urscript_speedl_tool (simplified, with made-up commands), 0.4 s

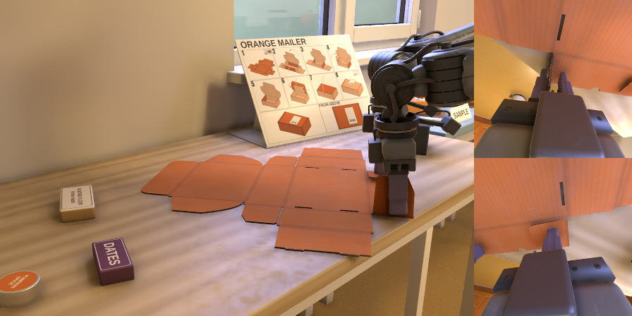R 306 332 970, -2 100 -6, 21 6 98, 0. L 277 329 773, 9 100 -3, 21 1 98, 25. Base. Camera 1133, 0 30 95, 100 0 0

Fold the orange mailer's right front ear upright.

right: speedl(in_tool([0.000, -0.003, 0.011, 0.01, -0.01, 0.00]), a=5)
right: rq_move(254)
left: speedl(in_tool([0.021, 0.004, -0.078, -0.01, 0.22, 0.01]), a=5)
left: rq_move(175)
set_base([0.000, 0.000, 0.000])
